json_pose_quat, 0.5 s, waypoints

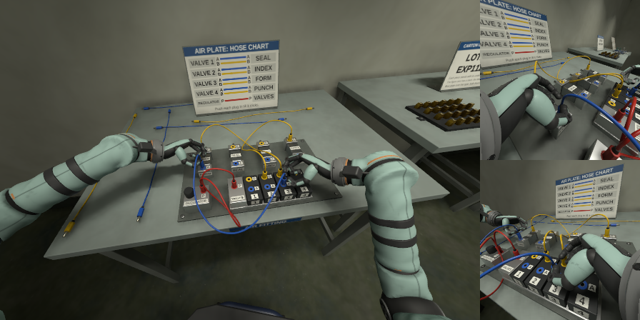R 476 -55 77, -26 77 -59, 94 35 4, 7, tips 15 25 90, 15 54 92, 6 36 62. L 512 183 75, -14 -80 -58, -98 20 -3, 8, tips 15 -25 90, 15 -54 92, 6 -37 62. Base. Head 9 33. Camera 197 14 422, 68 12 -72, 14 -99 -3
{"right": {"position": [0.476, -0.055, 0.077], "rotation": [0.363, -0.501, -0.736, -0.273], "gripper": 0.007, "thumb": [0.015, 0.025, 0.090], "index": [0.015, 0.054, 0.092], "middle": [0.006, 0.036, 0.062]}, "left": {"position": [0.512, 0.183, 0.075], "rotation": [0.344, 0.558, -0.693, 0.301], "gripper": 0.008, "thumb": [0.015, -0.025, 0.090], "index": [0.015, -0.054, 0.092], "middle": [0.006, -0.037, 0.062]}, "base": [0.000, 0.000, 0.000], "head": [0.149, 0.581]}

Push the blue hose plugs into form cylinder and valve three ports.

{"right": {"position": [0.469, -0.050, 0.077], "rotation": [0.364, -0.502, -0.736, -0.273], "gripper": 0.001, "thumb": [0.015, 0.029, 0.090], "index": [0.016, 0.048, 0.092]}, "left": {"position": [0.509, 0.185, 0.074], "rotation": [0.344, 0.558, -0.693, 0.300], "gripper": 0.006, "thumb": [0.014, -0.024, 0.090], "index": [0.015, -0.047, 0.092]}}
